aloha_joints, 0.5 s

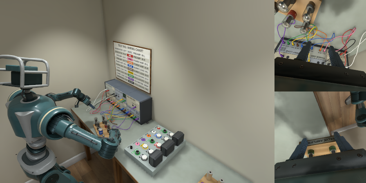R joints 45 72 -79 111 77 -46 -31, 373 -276 820, 14 34 -93, -92 39 0, 76. L joints 57 32 -61 114 40 -90 53, 505 88 998, 53 -13 -84, 22 98 -1, 51. Torso joints 447. Base. Camera -278 -1027 1779, 71 54 -44, 60 -80 -2
[0.990, 0.557, -1.057, 1.985, 0.703, -1.573, 0.927, 0.46, 0.787, 1.259, -1.378, 1.937, 1.344, -0.807, -0.539, 0.69, 0.447, 0.000, 0.000, 0.000]

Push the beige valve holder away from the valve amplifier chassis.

[0.988, 0.558, -1.058, 1.985, 0.702, -1.571, 0.927, 0.46, 0.857, 1.170, -1.413, 1.880, 1.375, -0.857, -0.620, 0.69, 0.448, 0.000, 0.000, 0.000]
